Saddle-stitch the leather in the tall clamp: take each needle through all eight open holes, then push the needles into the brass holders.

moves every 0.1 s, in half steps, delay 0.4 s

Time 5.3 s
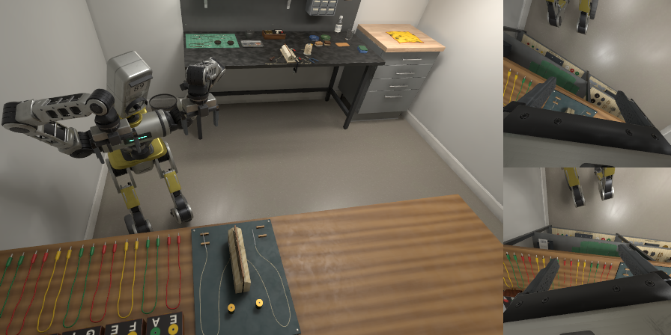C546 R401675424500600500586500551110e332641428 L467668458500600500586500551110e472641524

hold
R500496500 L500496500
R500486500e500486500 L500484500e500486500
R500470500e500468500 L500470500e500468500
R500458500e500458500 L500460500e500458500
R500450500e503458500 L500450500e497456497
R500452500e503458500 L500450500e497458497
R500458500e500458500 L500458500e500460500
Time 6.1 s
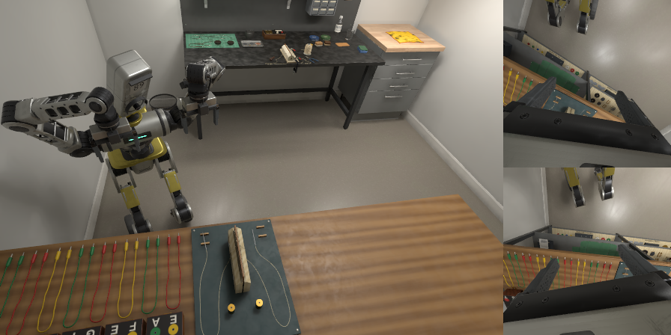C546 R401671424500600500586500551110e332638428 L467664458500600500586500551110e472638524

R500458500e500458500 L500460500e500460500
R500458500e500460500 L500460500e500460500
R500462500e500460500 L500460500e500460500
R500462500e500460500 L500460500e500460500
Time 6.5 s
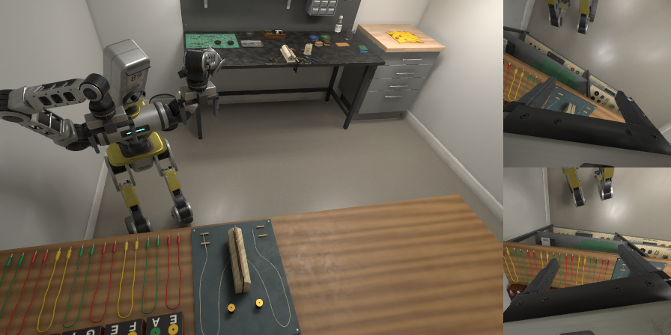C546 R401662424500600500586500551110e333631428 L467655458500600500586500551110e472631524

R500460500e500460500 L500460500e500460500
R500460500e500460500 L500460500e500460500
R500464500e499460499 L500466500e501460501
R500476500e496462498 L500476500e504464504
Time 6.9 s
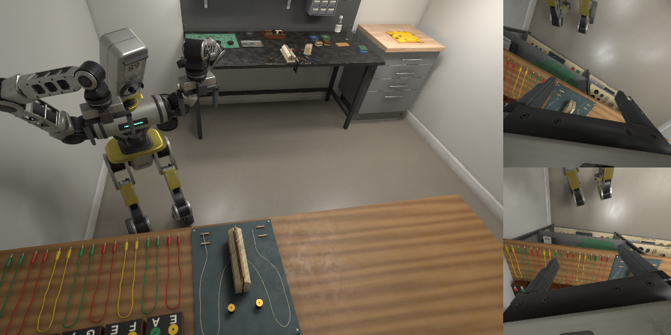C546 R401653424500600500586500551110e333622428 L467646458500600500586500551110e472622523

R500490500e497480497 L500488500e504480504
hold
hold
hold
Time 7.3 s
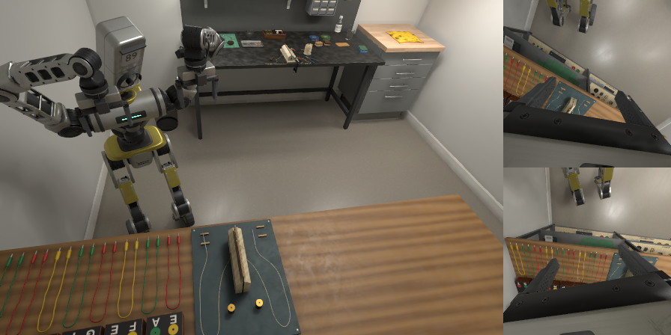C546 R401645424500600500586500551110e332613428 L467638458500600500586500551110e472613524

hold
L500500500 B500500502
B500500509
B500500519
B500500530
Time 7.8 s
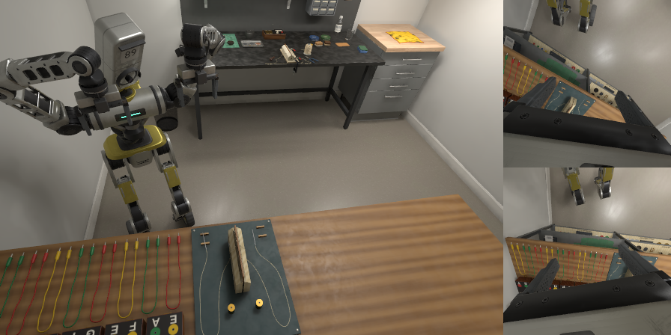C546 R401644424500600500586500551110e332610428 L467637458500600500586500551110e472611524

L501500501 B500500541
R501500501 B500500550
B500500558
L500498503 B500500564
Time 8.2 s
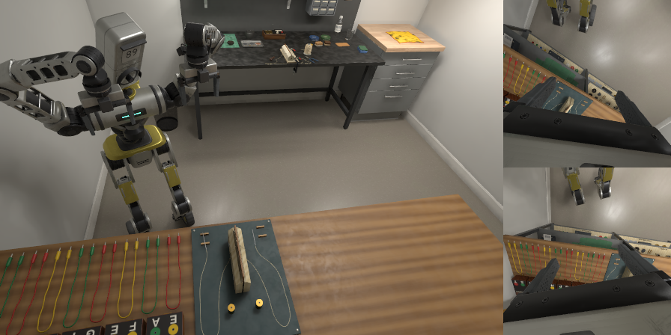C546 R404644425500600500584500554110e334610427 L468637462500600500584500555110e472611527

R501498501 B500500570
B500500574
B500500577
R500500500 L500500500 B500500578
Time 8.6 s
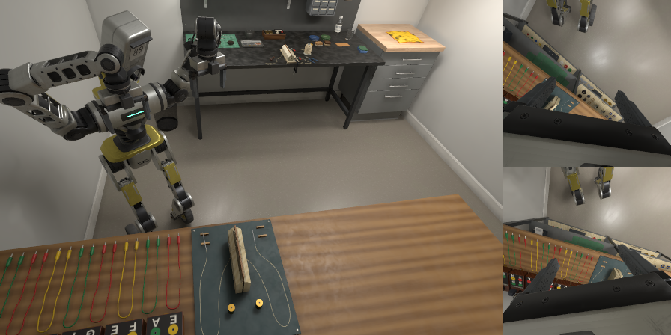C546 R417644431500600500574500567110e347610421 L475637477500600500574500567110e468611541

B500500577
B500500575
L500500500 B500500572
B500500567
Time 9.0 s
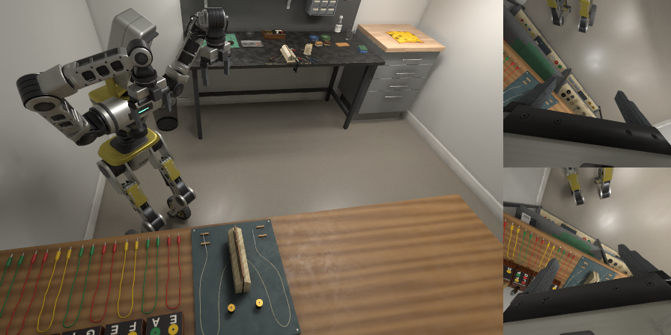C546 R436644443500600500554500584110e372610416 L479637503500600500554500584110e454611565

B500500560
B500500552
B500500543
B500500534
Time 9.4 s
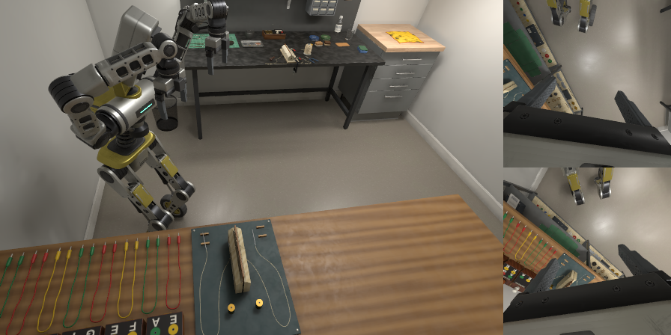C546 R447644456500600500536500593110e388610416 L478637523500600500536500593110e443611577

R500500497 L500500497 B500500524
B500500513
B502500504
L501500499 B508500500
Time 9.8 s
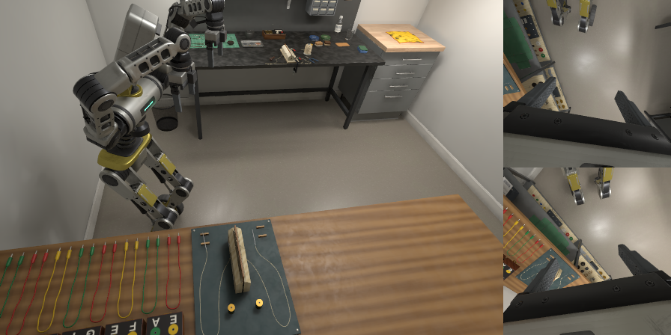C546 R454644467500600500522500598110e403610419 L474637538500600500522500598110e431611587

B518500499
B528500499
R504502499 B537500500
B545500501
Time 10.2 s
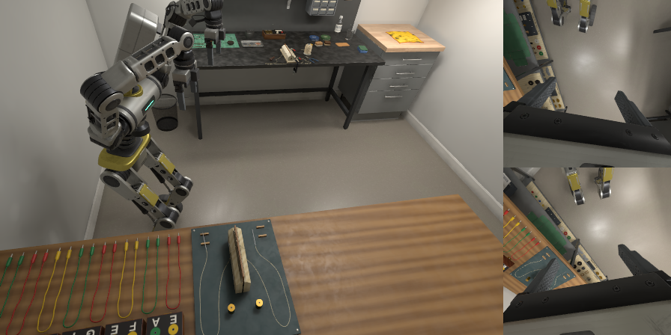C546 R455644469500600500518500598110e407610420 L473637541500600500518500598110e427611589

B552500500
B558500500
B562500500
B565500500
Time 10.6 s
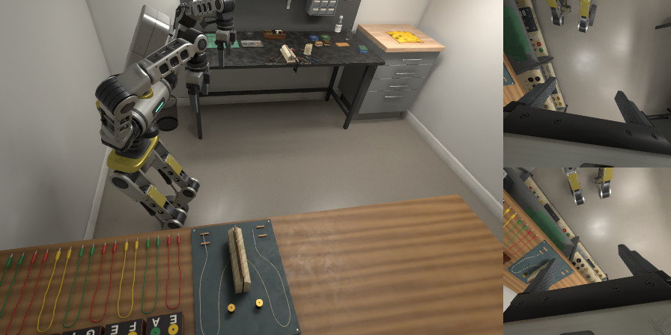C546 R469644467500600500519500598110e418610418 L486637538500600500518500598110e438611587

B567500500
B567500500
B565500500
B562500500
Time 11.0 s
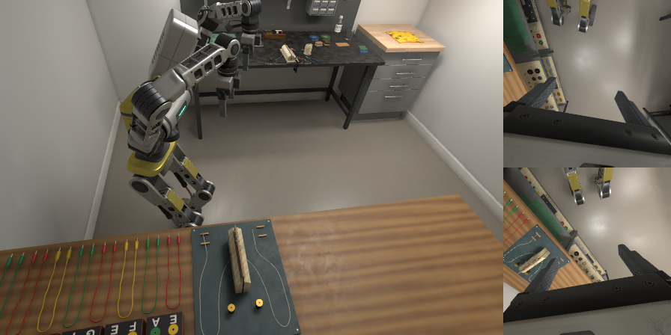C546 R494644462500600500519500598110e443610413 L512637534500600500518500598110e463611582

B558500500
B552500500
B545500500
B538500500
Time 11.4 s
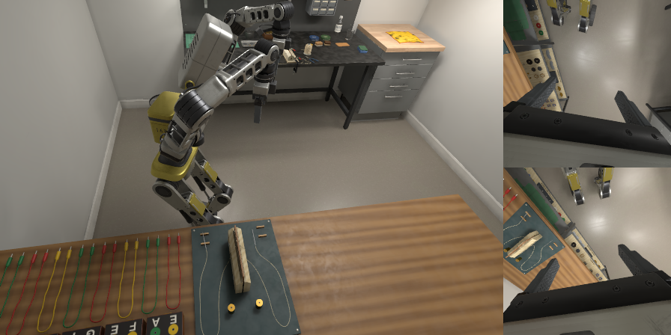C546 R524644456500600500519500598110e472610408 L542637528500600500518500598110e492611577

B529500500
B519500500
B510500500
B503500498
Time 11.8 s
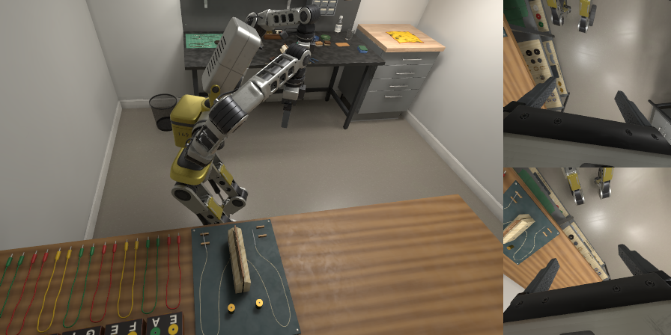C546 R546644452500600500519500598110e495610403 L563637524500600500518500598110e515611572

B500500492
B500500483
B502500474
L501500499 B503500467
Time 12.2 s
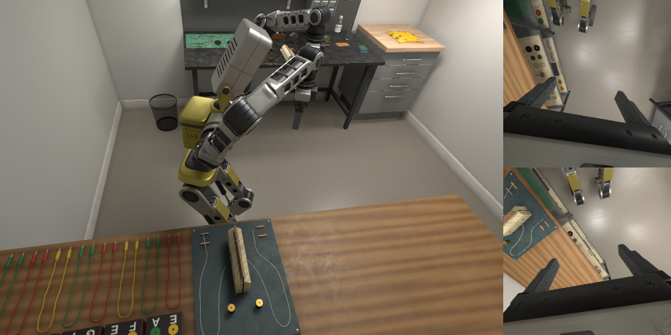C546 R553644451500600500519500598110e504610402 L571637523500600500518500598110e525611571

B503500459
R499500499 B504500452
L499500499 B504500445
L500500497 B505500439
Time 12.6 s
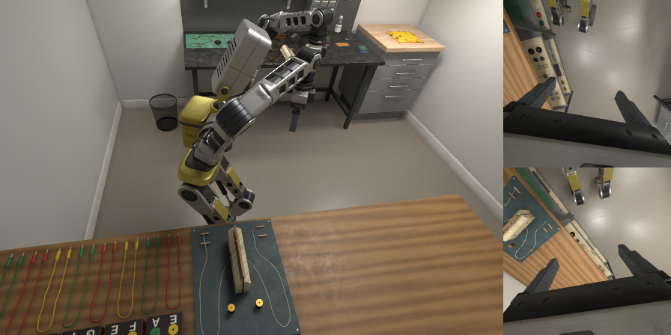C546 R550644446500600500524500597110e500610400 L573637517500600500524500597110e529611568

B505500434
B505500429
B505499426
R499500499 B505499423
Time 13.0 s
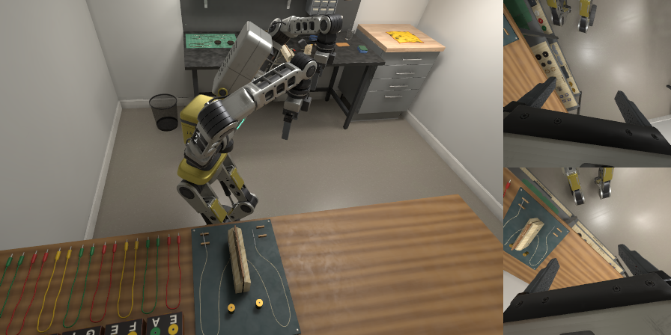C546 R543644433500600500542500591110e485610396 L578637498500600500541500591110e545611556

R499500499 B505499421
B506500419
L500500500 B506500419
B506500420
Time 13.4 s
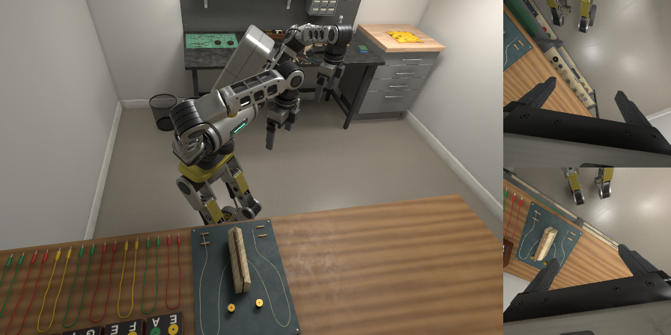C546 R533644420500600500559500581110e471610396 L580637477500600500558500581110e557610542

B505499422
B505499424
B505500427
B505500431
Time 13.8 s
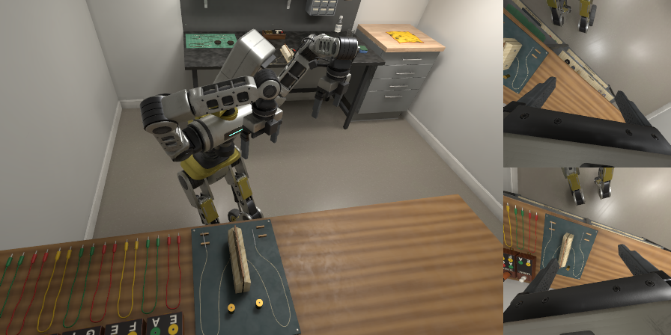C546 R515644406500600500579500562110e446610400 L576637448500600500579500562110e573610514

B505500436
B504500442
B503500448
R501500501 B503500455
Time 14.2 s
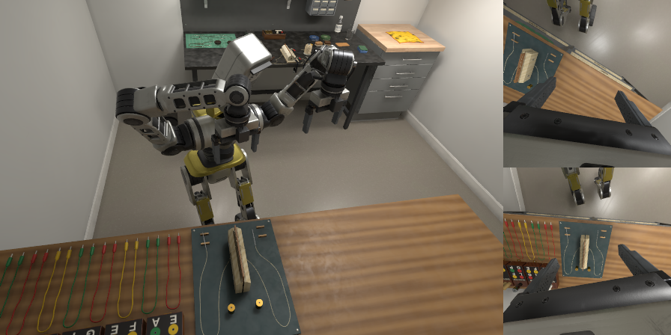C546 R499644399500600500589500545110e433610406 L567637428500600500589500545110e577610496

B503500463
B502500470
L501500501 B502500478
B501500487
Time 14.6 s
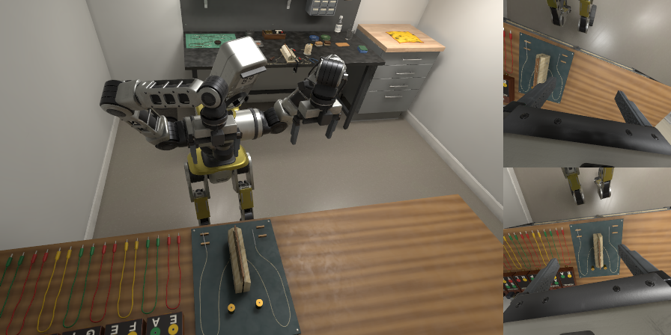C546 R484644396500600500596500527110e418610417 L556637411500600500596500527110e579610473

R503500500 B500500495
L501500501
L501500501
hold
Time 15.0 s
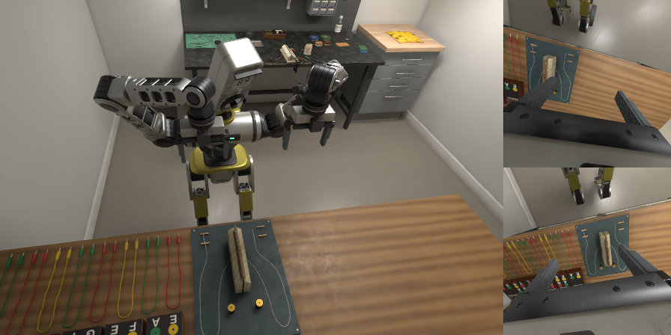C546 R478644395500600500598500520110e415610421 L551637406500600500598500520110e578611467

hold
hold
hold
L500500497
L500502492496500498500
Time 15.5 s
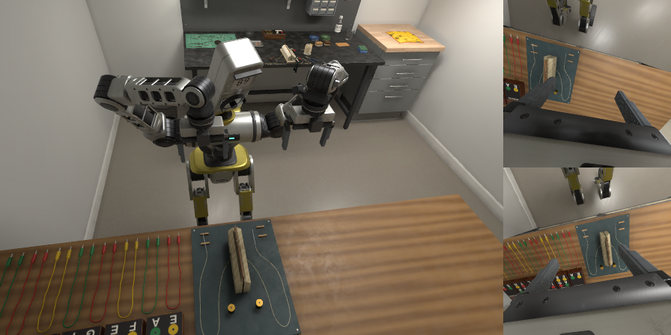C546 R478644395500600500598500520110e414610421 L551637406500600500598500520110e579611466

L499504484492502497500
L499506476487504495500
L500506467486504494500
L500506459482504492500
L499506449475508491500
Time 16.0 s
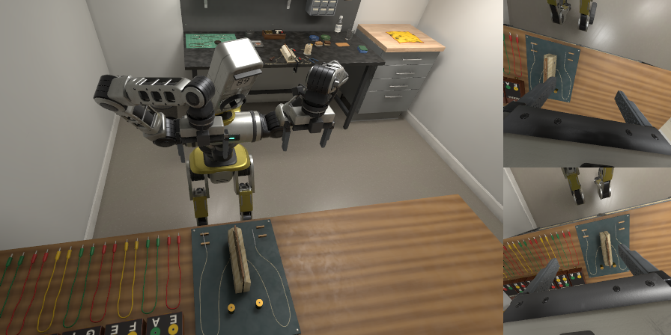C546 R478644395500600500598500520110e414610421 L551637404501600498598500520110e579611466

L499504443471510489500
L496500438469512488500
L494496429465516483500
L491492423461520482500
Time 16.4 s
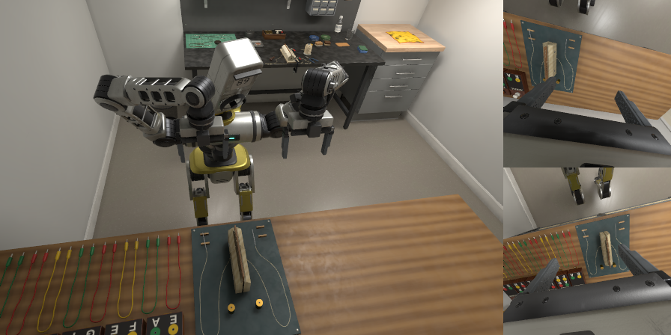C546 R478644395500600500598500520110e414610421 L551638396506599485599497517110e578611465

L490484419458524479500
L493480419457528472500
L495478422459530465500
L499478429460530458500
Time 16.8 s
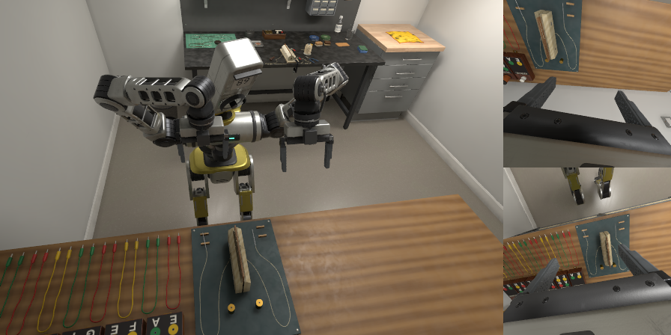C546 R478644395500600500598500520110e414610421 L550638381513591460599489507110e578611463

L503480439465530451500
L506482445471532445500
L503486451474532440500e499500499
L496490457475534436500e496498501
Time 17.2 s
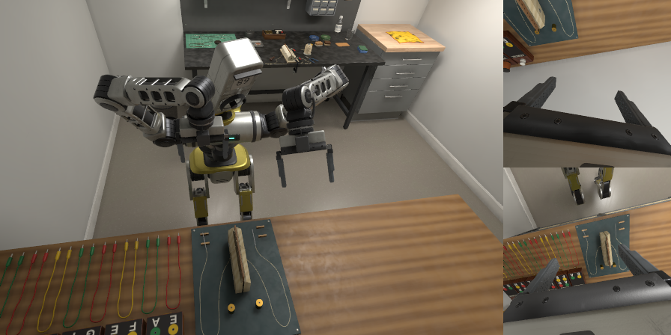C546 R478644395500600500598500520110e414610421 L549634364520570431594466493110e578612460

L483492464478538433500e499498501
L470500471481542430500e500500497
L457510477484544430500e502502496
L441518484487548433500e502502496
